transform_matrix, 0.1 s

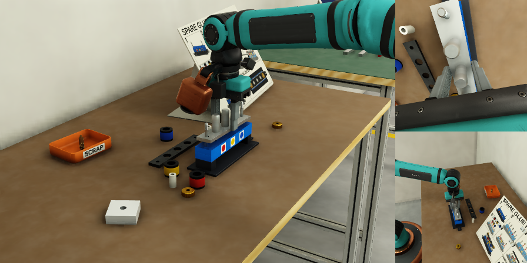R 524 -289 88, 0 0 -100, -97 24 0, 38. Camera 205 878 573, 29 -87 -39, -95 -31 -1
matrix: -0.242 -0.970 -0.001 0.524 -0.970 0.242 0.001 -0.289 -0.001 0.001 -1.000 0.088; gripper: 0.038

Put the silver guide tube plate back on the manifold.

matrix: -0.237 -0.972 0.001 0.524 -0.972 0.237 0.002 -0.288 -0.002 0.000 -1.000 0.075; gripper: 0.028
